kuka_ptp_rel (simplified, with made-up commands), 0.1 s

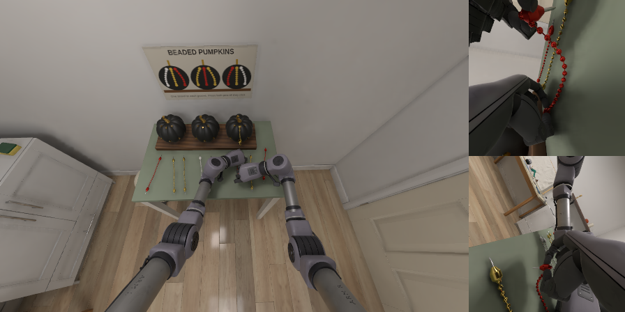R joints 25 0 61 -122 88 56, 525 -27 868, 30 39 -87, -40 88 26, 1, tips 14 35 108, 22 56 108, 5 45 63, -12 43 56, -28 40 51. L joints 32 -10 37 -121 36 45, 666 -21 823, 68 -5 -73, -8 99 -14, 0, tips 15 -35 107, 22 -57 108, 5 -44 67, -11 -41 60, -27 -38 55. Torso joints 575. Base. Head 0 60. Camera 227 0 1592, 50 0 -87, 0 -100 0

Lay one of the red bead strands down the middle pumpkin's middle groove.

R: PTP_REL {A1 0.26, A2 0.04, A3 0.25, A4 -0.50, A5 0.56, A6 -0.94}
R: GRIP(0.0)
L: PTP_REL {A1 -0.39, A2 0.03, A3 2.00, A4 -1.80, A5 1.34, A6 2.79}
L: GRIP(0.0)
L: SET_thumb({thumb_x -0.4, thumb_y -1.5, thumb_z -1.3})
L: SET_index({index_x 0.0, index_y 2.1, index_z -0.9})
L: SET_middle({middle_x 0.0, middle_y 0.0, middle_z -1.8})
L: SET_ring({ring_x 0.0, ring_y 0.0, ring_z -0.9})
L: SET_little({little_x 0.0, little_y -1.0, little_z -0.7})
